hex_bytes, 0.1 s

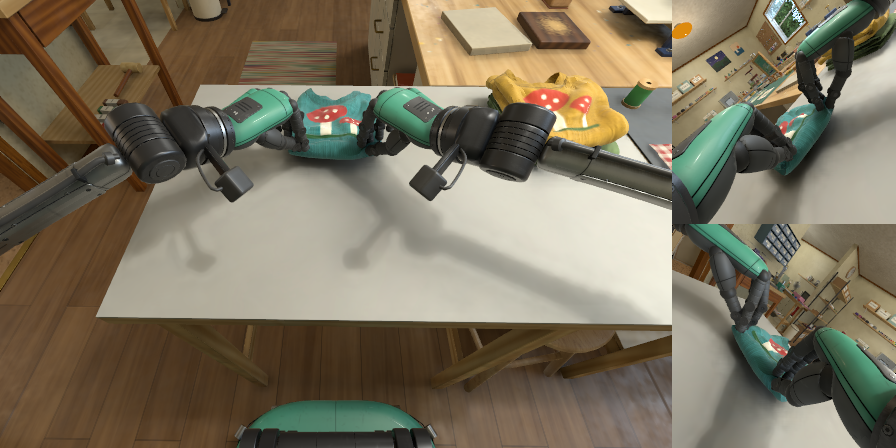R 51 334 381, -33 86 38, -56 -51 66, 0, tips 16 37 125, 21 52 126, 4 51 127, -13 47 122, -28 48 110. L -57 332 377, 34 86 37, -57 50 -65, 0, tips 14 -46 125, 22 -48 125, 3 -52 128, -13 -47 122, -28 -49 110. Base. Head 0 46. Camera 1241, 0 83 56, 100 0 0

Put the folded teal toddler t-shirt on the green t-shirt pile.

7F881D7E1800800800FFF8008008008008008008008008008008008008008008007FC7EB7E6800800800FFF800800800800800800800800800800800800800800800800800800800800
